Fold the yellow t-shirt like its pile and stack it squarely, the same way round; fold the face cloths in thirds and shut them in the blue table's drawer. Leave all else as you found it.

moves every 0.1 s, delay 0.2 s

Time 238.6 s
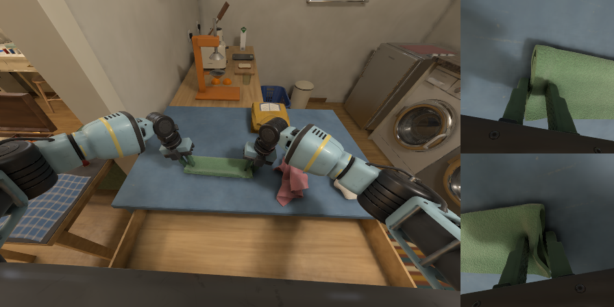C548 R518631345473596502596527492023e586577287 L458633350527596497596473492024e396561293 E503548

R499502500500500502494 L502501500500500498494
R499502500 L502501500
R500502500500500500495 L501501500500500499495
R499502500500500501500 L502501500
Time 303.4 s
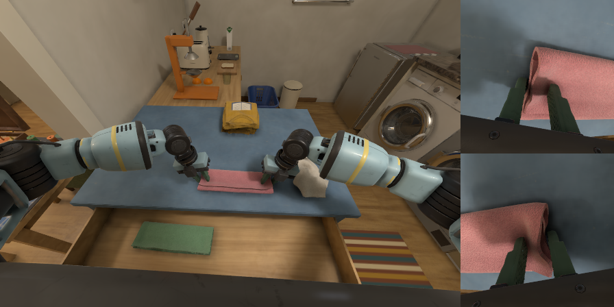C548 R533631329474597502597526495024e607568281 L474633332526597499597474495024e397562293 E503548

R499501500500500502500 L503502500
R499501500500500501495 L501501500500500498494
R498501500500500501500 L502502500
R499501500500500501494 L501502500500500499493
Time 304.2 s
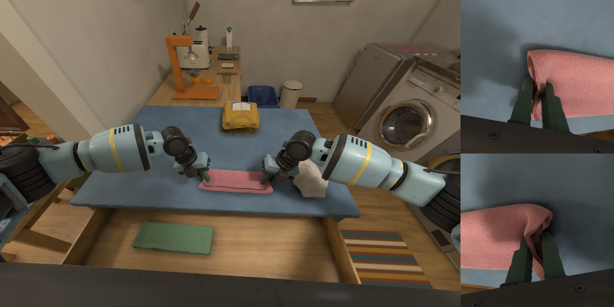C548 R532631329468595502595532495012e609569279 L476633332532595499595468495012e396563292 E503548

R498502500499500501494 L502501500500500498500
R498502500500500501494 L501501500
L501501500
R499501500
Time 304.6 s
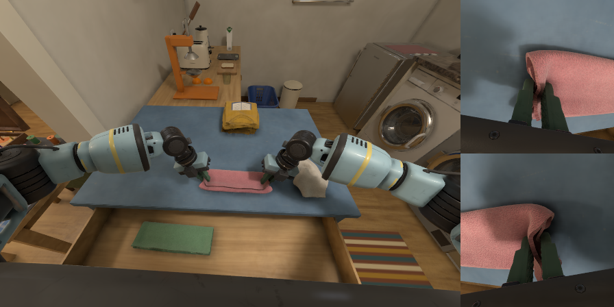C548 R531631330466594502594534495011e609570279 L477633332534594499594466496011e395564291 E503548

L501500500
R499501500
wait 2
R500497500500500502500 L499496500500500498500
R501492499500500503500 L499491500500500497500
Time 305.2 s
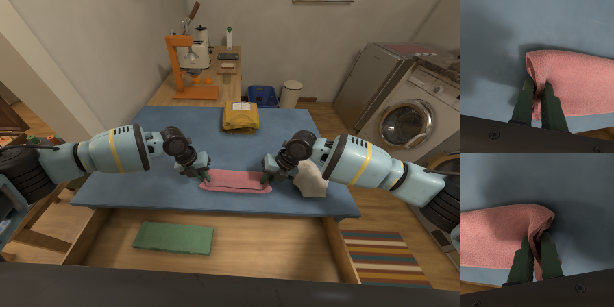C548 R531631330466594502594534495011e609570279 L477633332534594498594466496011e395564291 E503548

R501490499500500503500e506494498 L499489500500500497500
R501489500500500503500 L499488500500500497500
R501489500500500503500 L498488500500500497500
R502488500500500503500 L499488500500501497500
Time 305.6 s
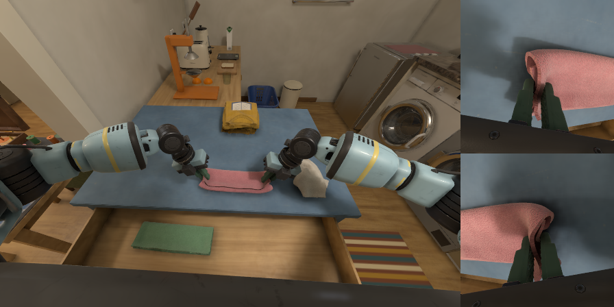C548 R531627329463593502593538495010e610568278 L477629332538593499593462496011e393563290 E503548

R503484498 L501485498
R504481496500500502500 L502482496499500498500
R504480494500500502500 L502480494e495489500
R504480494500500502500 L502480494500500499500
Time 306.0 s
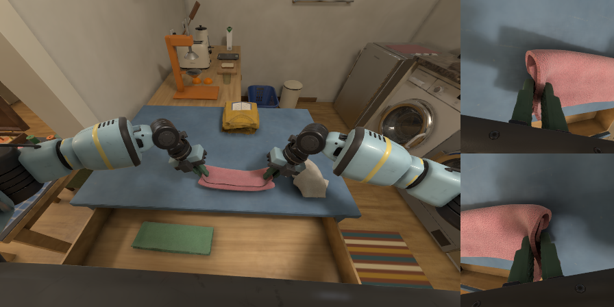C548 R532621329459591502591541495010e613566277 L477623331541591498591459495011e391561289 E503548

R504480494 L503479495500500499500
R504481495500500501500 L503481496500500498500
R502489497 L501488497
R501497499
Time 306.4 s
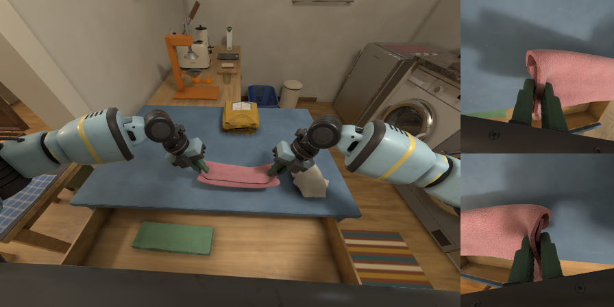C548 R534612326457590502590543495010e617563275 L478613329543590498590457495011e389557289 E503548

hold
hold
hold
R507500487 L506500486
R513500473e520495481 L512501473
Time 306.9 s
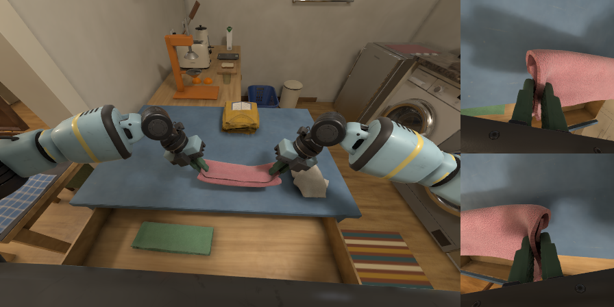C548 R534610325456590502590544495010e618562274 L478611328544590498590456495011e388556288 E503548

R515499468e522494477 L515501468
R515499468e521495476 L515500468
R515500468 L515500469499500500500
R514501468 L514501469
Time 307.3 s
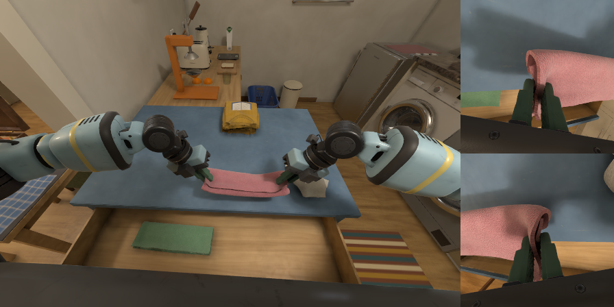C548 R539610315456590503590544495010e624561268 L483612318544590498590456495011e388557288 E503548

R514500469 L514501469
R515500469 L514501469
R515499469 L515500469500500501500e509499507
R514501469 L514501469
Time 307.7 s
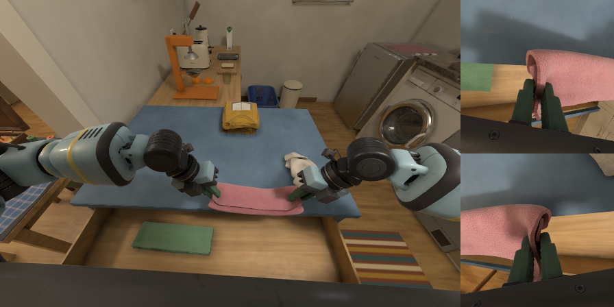C548 R546610301456590502590544495010e633559256 L490612304544590498590456496011e390558289 E503548

R512509473 L511509473
R509516478 L508517478
R507519480 L507520481
R507520482 L507520482
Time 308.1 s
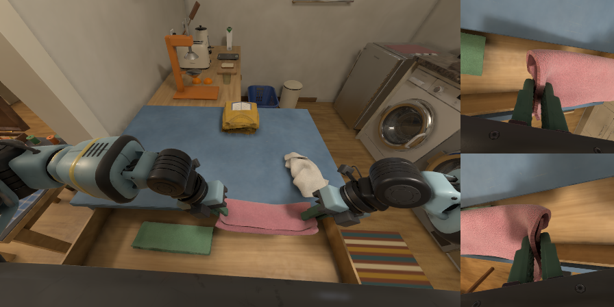C548 R552613288456590502590544495010e639557244 L496614291544590498590456496011e394559292 E503548

R505525488 L504525488
R502529496 L501529496
R500531500 L499531501
R500531501e497509504 L499531501e501513495
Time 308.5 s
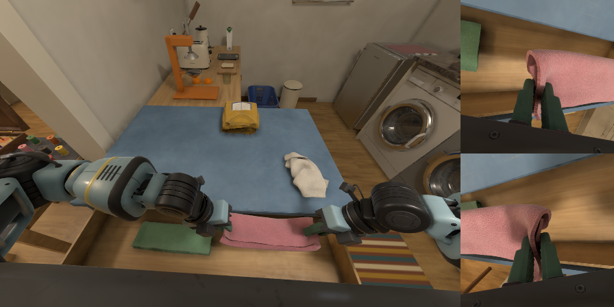C548 R554623282456590502590544495010e641558238 L498625285544590498590456496011e397567291 E503548

R501532500e496509505 L500531501e502513496
R501531500 L500531501e502514495
R501531499 L499531501e502515494
R501530500 L499530501e503515494
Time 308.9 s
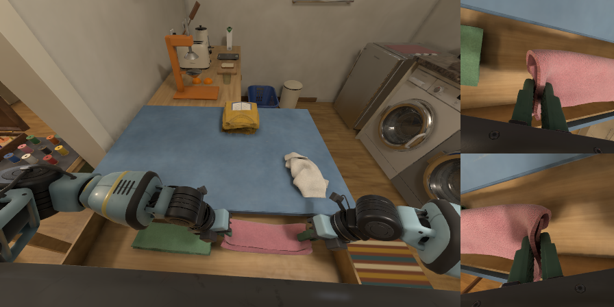C548 R554637282456590502590544495010e640563239 L498639285544590498590456496011e398574289 E503548

R501531500 L499532500e504515494
R501529500 L500529500e504513494
R501518499 L500517500e502508497
L499506500
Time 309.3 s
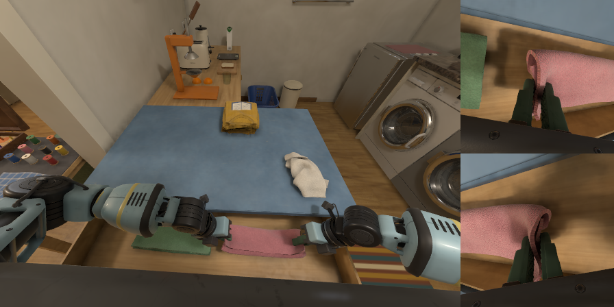C548 R554651282456590502590544495010e637569241 L498653285544590498590456495011e399580286 E503548

hold
hold
hold
hold
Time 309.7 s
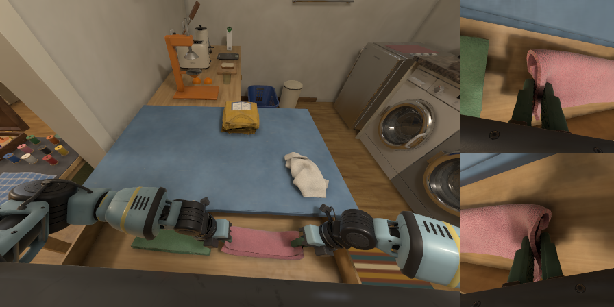C548 R554653282456590502590544495010e636570242 L498655285544590498590456495011e400582285 E503548

R501503500 L499502500
R501506500 L499505500
R501507500 L499507500
R502507500 L498507500
R502507500 L498507500
R501507499 L498507501
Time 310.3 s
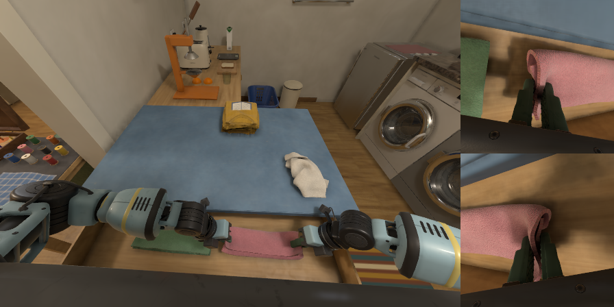C548 R554655282456590502590544495010e636571242 L498657285544590498590456495011e400583285 E503548

R502507499 L498507501
R502506499 L498507500
R502504500
hold
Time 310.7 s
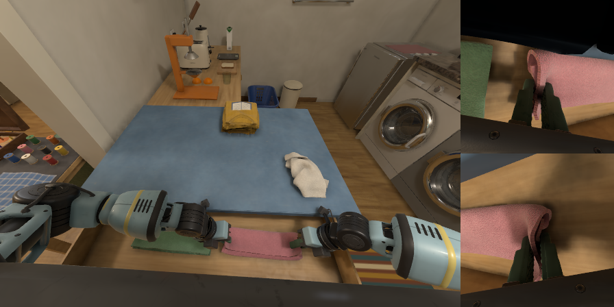C548 R554658282456590502589544495010e635573242 L498660285544590498590456495011e400585284 E503548

hold
R502500499
R502500499500500499505 L498501500500500501504
R502500499500500498500 L498500500
R502500500500500497510 L498500500500500502510
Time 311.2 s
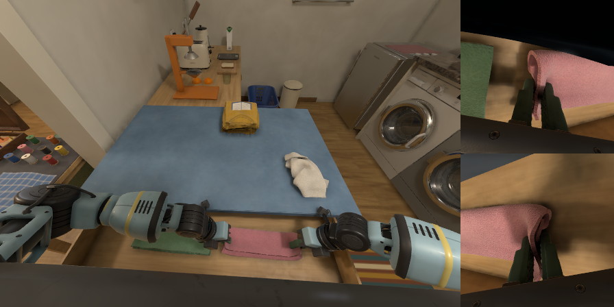C548 R554659282456590502589545495010e635573242 L498661285544590498590456495011e400585284 E503548

R502499500500500497500 L498499501500500503494
R500499500500500498496 L500499500500500503495
R500499500500499498500 L500499499500500503500
R500499500499499498503 L500499500500500502500
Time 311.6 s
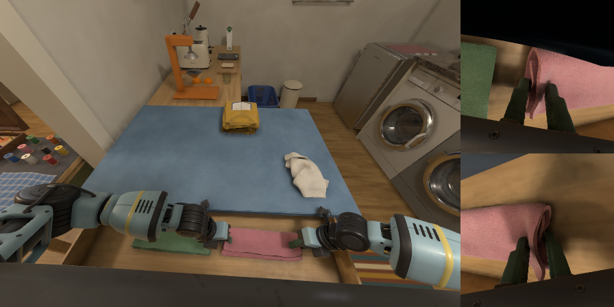C548 R555659282458591503591542495021e635573242 L497661285542591498590457495022e401585284 E503548

R500499500499500497500 L500499500500500502510
R501499500500500497500 L499499500500500503500
R504499499500500495500 L496499500500500505500
R508500499499500492500 L493500500501500508500
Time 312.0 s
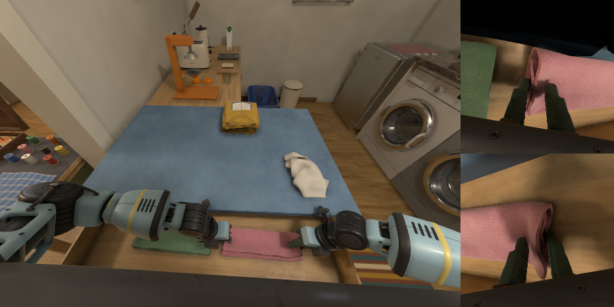C548 R555659282462592502592538495024e635573243 L497661285539592498592461495026e402585285 E503548

R509500500500500491500 L492500500501500509500
R510500499500500491500 L491500500500500509500e508493507
R512499499499500491500 L490500501500500509500
R513499500499500492500 L491499501501500509500
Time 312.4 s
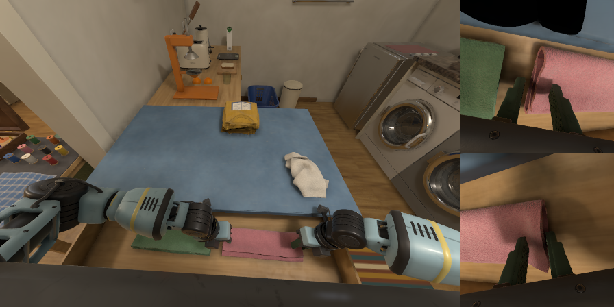C548 R558659282471596502596529495024e634573244 L495660285529596499596471495032e405584287 E503548

R513499499500500492500 L491499500500500508500
R512497499500500492506 L491496500500500508497
R508486499499500493500 L494486500500500507500
R503474500499500495510 L497474500500500505504
